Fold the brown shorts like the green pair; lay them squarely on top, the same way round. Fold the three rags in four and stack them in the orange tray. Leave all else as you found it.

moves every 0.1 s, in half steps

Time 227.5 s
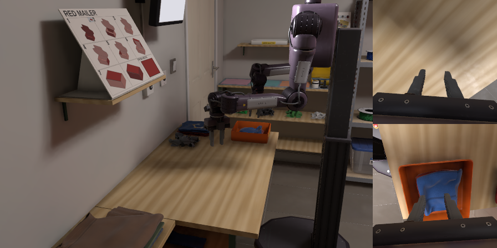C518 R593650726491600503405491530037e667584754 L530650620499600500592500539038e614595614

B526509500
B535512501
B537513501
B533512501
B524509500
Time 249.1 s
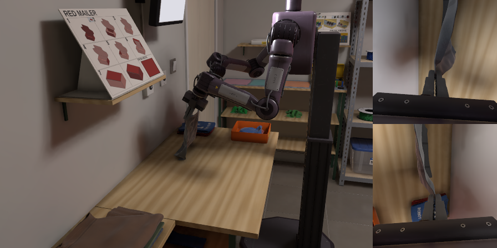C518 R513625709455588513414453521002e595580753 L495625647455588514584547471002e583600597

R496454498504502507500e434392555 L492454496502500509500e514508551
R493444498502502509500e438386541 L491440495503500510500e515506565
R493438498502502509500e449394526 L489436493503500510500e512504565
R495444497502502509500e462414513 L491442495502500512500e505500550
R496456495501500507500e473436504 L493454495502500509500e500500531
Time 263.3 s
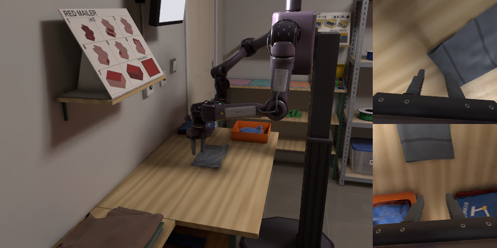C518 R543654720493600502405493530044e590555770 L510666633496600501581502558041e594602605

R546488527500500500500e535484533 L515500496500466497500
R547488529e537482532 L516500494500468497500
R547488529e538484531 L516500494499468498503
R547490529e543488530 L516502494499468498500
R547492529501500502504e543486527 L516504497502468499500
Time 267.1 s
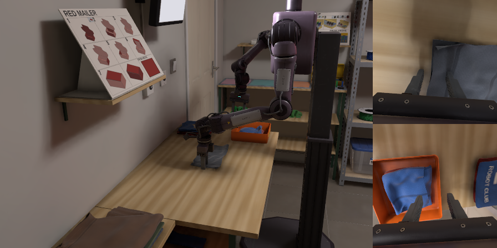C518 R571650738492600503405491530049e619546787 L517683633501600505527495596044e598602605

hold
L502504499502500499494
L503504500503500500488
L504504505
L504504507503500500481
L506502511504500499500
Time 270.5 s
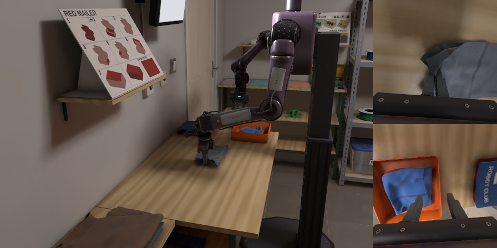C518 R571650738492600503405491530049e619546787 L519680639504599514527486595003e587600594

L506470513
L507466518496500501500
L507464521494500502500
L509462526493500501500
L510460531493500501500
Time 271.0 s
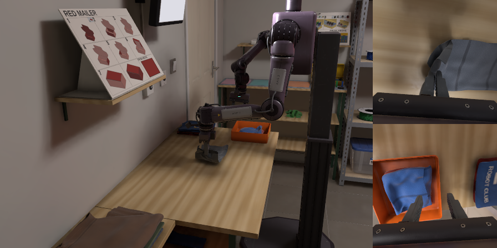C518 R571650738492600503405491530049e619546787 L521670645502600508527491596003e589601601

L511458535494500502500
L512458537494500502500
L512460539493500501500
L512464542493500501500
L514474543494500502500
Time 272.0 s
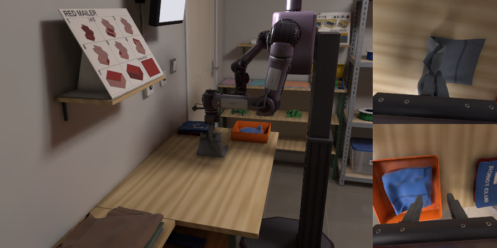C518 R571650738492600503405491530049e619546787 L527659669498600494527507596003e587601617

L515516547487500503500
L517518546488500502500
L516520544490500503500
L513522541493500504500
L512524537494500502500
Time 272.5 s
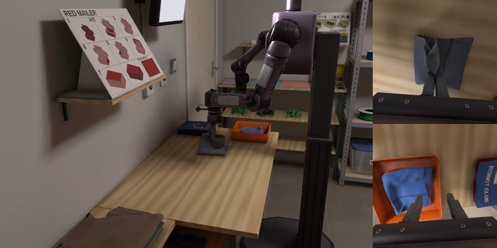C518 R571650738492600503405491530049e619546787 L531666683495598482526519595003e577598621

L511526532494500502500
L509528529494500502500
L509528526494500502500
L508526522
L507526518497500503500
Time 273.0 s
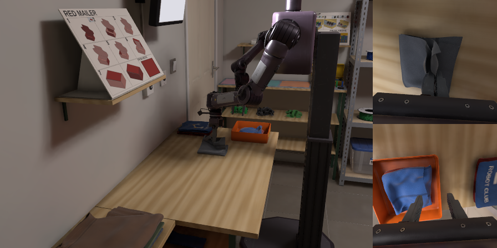C518 R571650738492600503405491530049e619546787 L533674691494597476526525593003e570594628

L507522515496500501500
L506518513
L505516509498500501500
L504512505e488484523
L503506500
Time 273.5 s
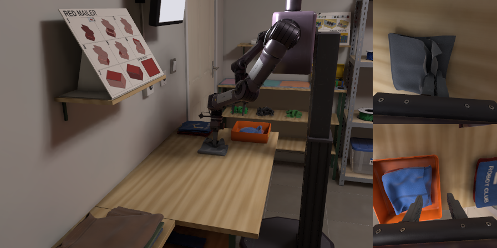C518 R571650738492600503405491530049e619546787 L534679694492596474526527593003e567590635

L502500499
hold
hold
L503498497500500500517
L502496496503500500521
L501496502506500498500
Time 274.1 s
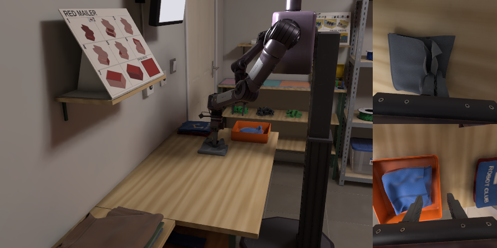C518 R571650738492600503405491530049e619546787 L534679694493597475526526593006e567590634

L502496506509500498500
L505496512509500498500
L507498515510500497500
L508496522513500497500
L508496522515500496503
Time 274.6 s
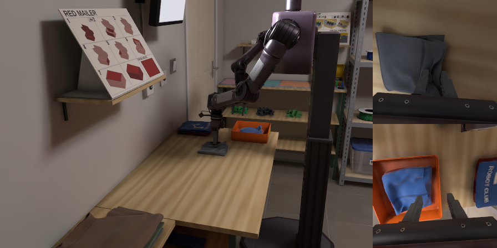C518 R571650738492600503405491530049e619546787 L535679700496599485526515595027e567591633

L508494522515500496500
L508492519515500496500
L508488516516500497500
L506482513516500497503
L504476507510500497500
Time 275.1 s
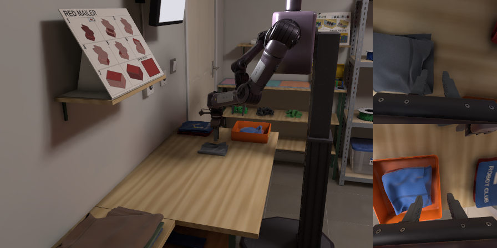C518 R571650738492600503405491530049e619546787 L537675705499600499527501596030e569593630

L502474499
L499466493
L500460490500500500503
L500462487
L499464486
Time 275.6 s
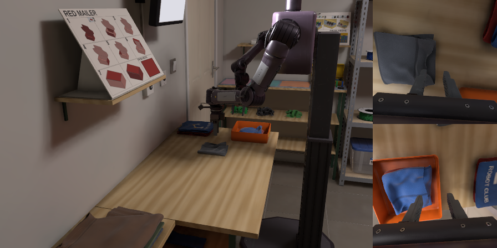C518 R571650738492600503405491530049e619546787 L536667703500600500527500596033e572595628

L500472487
L500480490e499500506
L499488493
hold
hold
hold
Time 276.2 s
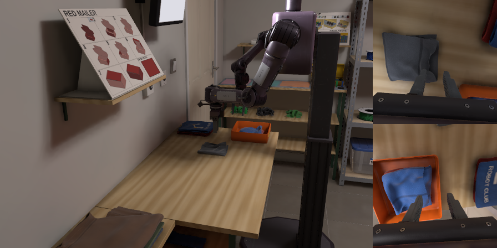C518 R571650738492600503405491530049e619546787 L536662701500600500527500596033e574595628

R498500488 L498496488
R493500479499500498500 L494494477
R490502472 L488492466500502500500
R488504463500498497500 L483490457500502500503
R485506453500498497500 L481488448
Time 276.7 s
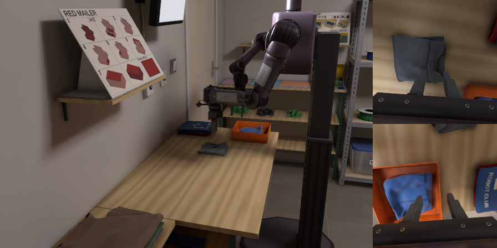C518 R568651733493600502405493529049e613548785 L533661695500600500527500596033e576597625

R481508446500498497503e441520473 L476486439500502500500
R479512440e438520468 L472486432
R475514438499498498500 L472486425500502500500e531510485
R474516434500498500500 L471490420e537512482
R475518432 L471492420500502503500e524510482
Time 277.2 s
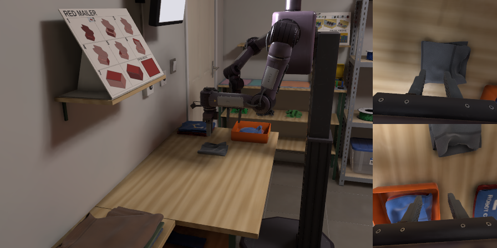C518 R561655717495600502404494528052e597555775 L525658676500600501529499596036e585600621

R475522435 L471494420e517508480
R472524435 L469496422500500503504
R473526436500498503500 L471496420
R477526438 L469496419500500503506
R477528441501498502500 L471496420
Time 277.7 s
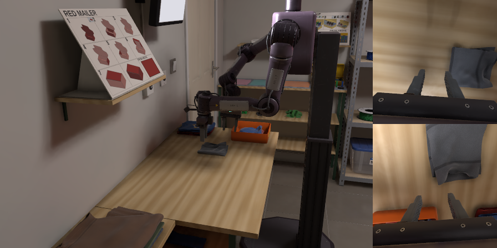C518 R554662699494600502404493527052e585564761 L516657654498600501530500596042e589601617

R477532441501498502500 L472496419500500503500e502502483
R480536444500498503500 L472498422e505502481
R482540447 L473498424500500503500e496500483
R483538454500498503500 L477496431
R485532460 L479496440500500503503
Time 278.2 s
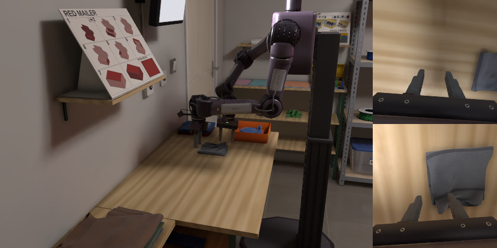C518 R548672685493600502404492525052e579571745 L509656634496600501530500596042e589602613

R490524472 L486498455
R493518482 L493498469
R498516491 L497498487
R502516499
R503518503
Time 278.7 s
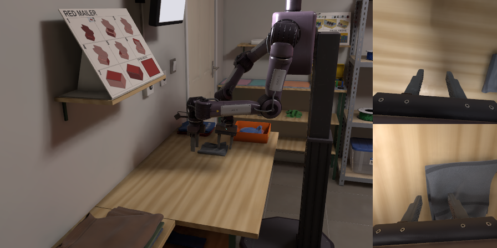C518 R546679679492600502403492525052e578574739 L505656625496600501530500595045e588602612

R504518502 L503498500501500502500
R503514500 L503498500
R502512499
R502510499
R501506502
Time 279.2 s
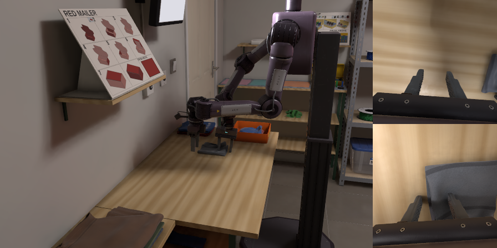C518 R546683679492600502403492525052e579575737 L505656625495600502530500595045e588602611

hold
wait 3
L503496503
hold
hold
hold
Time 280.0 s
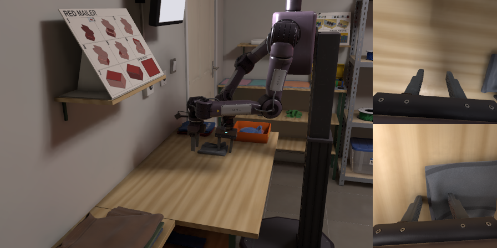C518 R546683679492600502403492525052e579575737 L505656626495600502530500595045e588602612

R500502503500500503494
R498502504501500504487
R495502504
R491504505501500504480
R489504506502500506500
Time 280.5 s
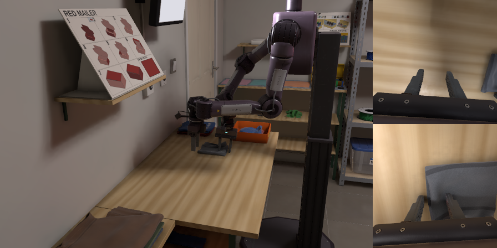C518 R545683679491600502403491524036e579575737 L506656626495600502530500595045e588602612

R485502507504502507482
R487502506502502509500
R493502504501500507490
R489502506502500509490
R494502505502500509494
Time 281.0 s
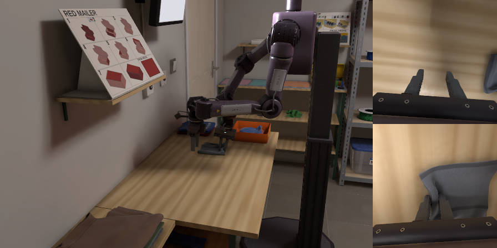C518 R542683680485599504404484524017e579575737 L505656626495600502530500595045e588602612

R494502505502500512500
R494502505503500513491
R494502505503500510500
R497502505502500506497e495496497
hold
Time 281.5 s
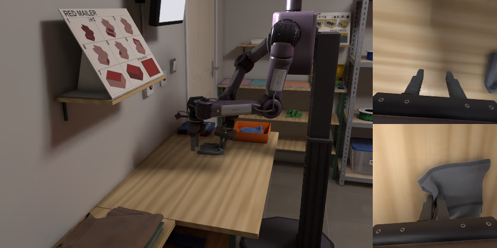C518 R541682680477597506406476524007e579574738 L505656626495600502530500595045e588602612

hold
hold
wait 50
R501498504
R498488504501500502500
R495478504
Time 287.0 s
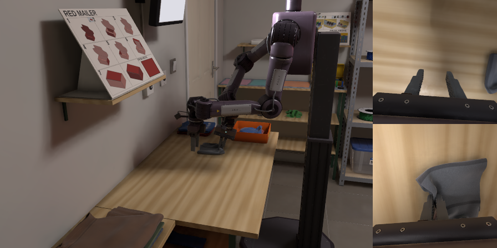C518 R540681680476597506406475524005e578574739 L505656626495600502530500595045e588602612

R494468505503500500500
R494462505503500500500
R494462505503500503500
R495462507
R495464507
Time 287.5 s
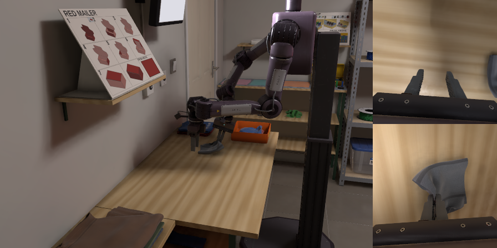C518 R538671682474596508407473523004e577571742 L505656626495600502530500595045e588602612

R496472508501502502500
R499482506501502502495
R500490503
hold
hold
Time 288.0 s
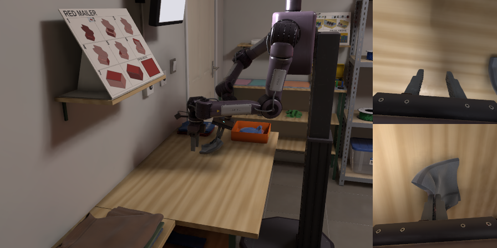C518 R537667683474596509407473524003e577569743 L505656626495600502530500595045e588602612

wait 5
R504498502
hold
hold
hold
R500490503
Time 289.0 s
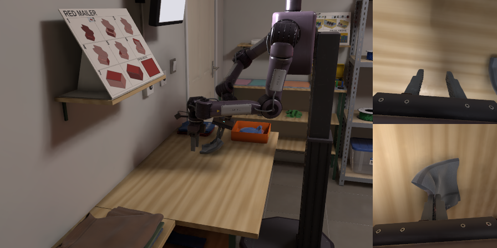C518 R537667683474596509407473524003e577569744 L505656626495600502530500595045e588602612

R498480504500500503500e495488507
R498470504e493484511
R498462507e495484512
R499454511501502502500e497484515
R500448513501502504500e498482517
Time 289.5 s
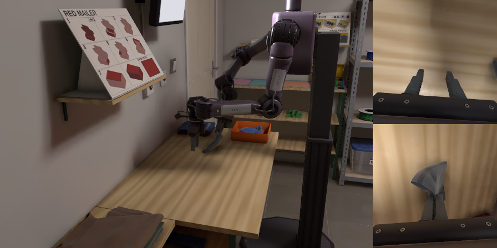C518 R536657685472596509408471525003e576565747 L505656626495600502530500595045e588602612

R504446515
R505444519500502503500
R513444525501502504500
R522444533e500464531
R530446540501502502500e493442539
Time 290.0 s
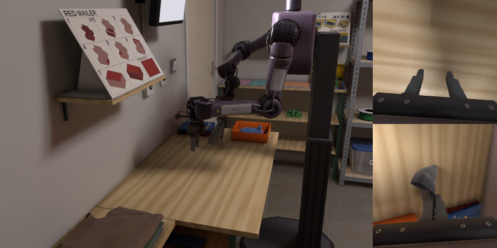C518 R539642692469595509409468526003e577559755 L505656626495600502530500595045e588602612

R537448548501502502500e499434543
R543456552e511438548
R546464556501502502500e525454552
R545476554
R543486552
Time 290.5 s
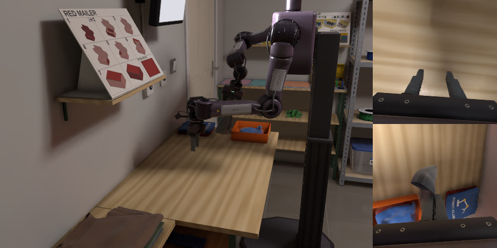C518 R551632707468594510410466526003e582545768 L505656626495600502530500595045e588602612

R543490552
R545494551500500503500
R545496551
R546496553500502500500
R548496551
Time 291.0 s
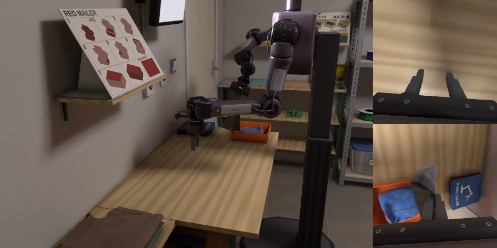C518 R563631721467594510410466527003e601542782 L505656626495600502530500595045e588602612

R548496551e593476540
R545496548e598476533
R541496544e600480527
R537498539e595482518
R532498536498502501500e590478509
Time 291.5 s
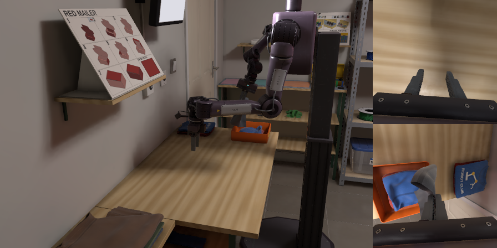C518 R575630734468594510410466528003e628536790 L505656626495600502530500595045e588602612

R530498530e581482501
R523498525
R521500519
R514500514
R508498506
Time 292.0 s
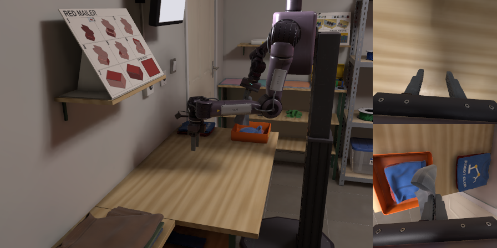C518 R580630740467594510410466528003e646532789 L505656626495600502530500595045e588602612

hold
hold
hold
hold
R502500496
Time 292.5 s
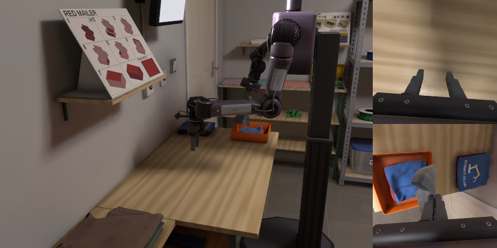C518 R580630740467594510410466528003e646532789 L505656626495600502530500595045e588602612

hold
L502500499
hold
hold
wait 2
R494500499
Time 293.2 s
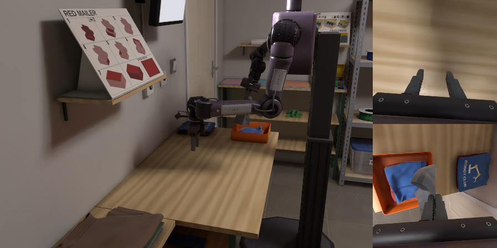C518 R580630740467594510410466528003e646532789 L505656626495600502530500595045e588602612

R488502502
R483506504
R477512506
R474518509
R475522508
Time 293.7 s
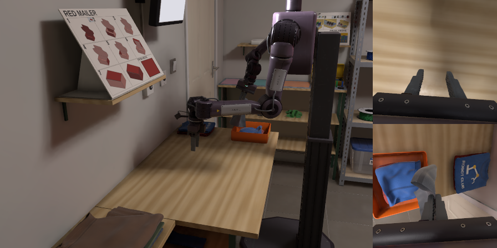C518 R573634742467594510410466528003e640534790 L505656626495600502530500595045e588602612

R477530506
R480538504
R493542501
R507540496
R522538492
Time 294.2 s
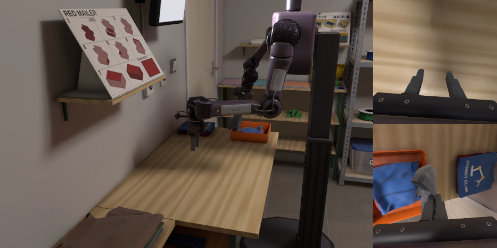C518 R571645743468594510410466528003e633538790 L505656626495600502530500595045e588602612

R532536489
R537534488
R538534487
R538534487
R534530488
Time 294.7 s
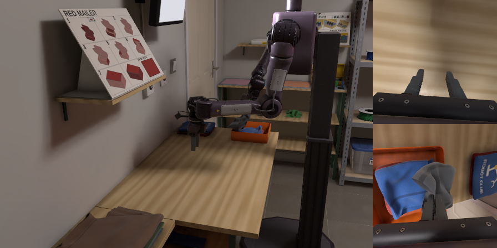C518 R581655740468594510410466528003e635541789 L505656626495600502530500595045e588602612

R535530486e506520495
R538530487e511522494
R539530488e506520495
R537528488e503520495
R538528487e505524493
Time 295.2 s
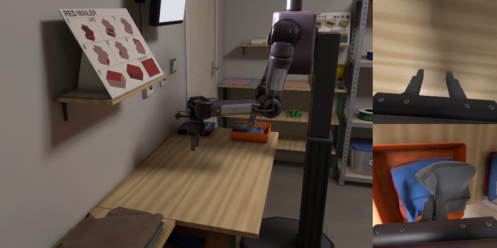C518 R591664737467594510410466528003e636547788 L505656626495600502530500595045e588601611

R538528487500500500500e501522494
R535526489500500497500e501520494
R532522489e505518493
R531518487499500498500e508516494
R528516490499500498500e506514495
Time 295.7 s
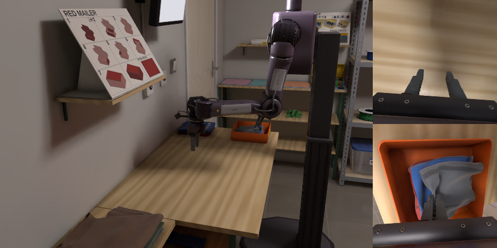C518 R600671734469595509410468528003e638552786 L505656626495600502530500595045e588601611

R524514491
R519510492
R515508493500500497500
R512506495
R507502496
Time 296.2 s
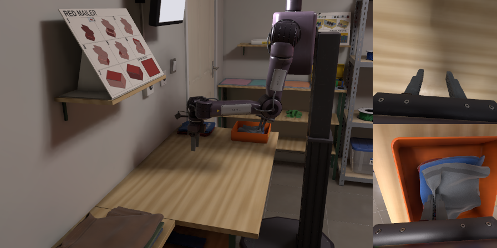C518 R604673733471595509409469528003e638555785 L505656626495600502530500595045e588602612

hold
hold
hold
R496492501
R488482502
R480472504
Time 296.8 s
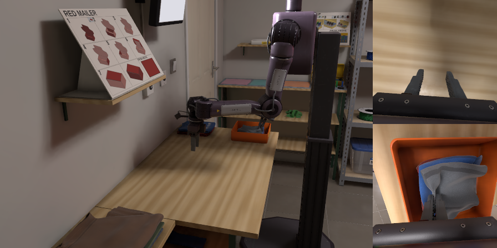C518 R602671733471595509409469529003e638554786 L505656626495600502530500595045e588602612

R475464508
R469456510
R466450510
R465446508
R464444509
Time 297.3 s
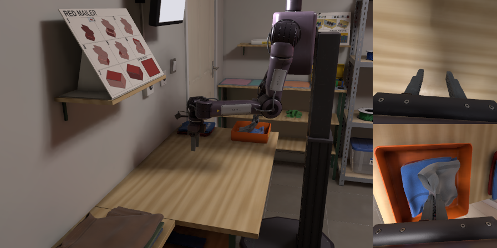C518 R594661736471595509409469528003e642545788 L505656626495600502530500595045e588602612

R465444511
R466446510
R469444507
R474442506
R478446505
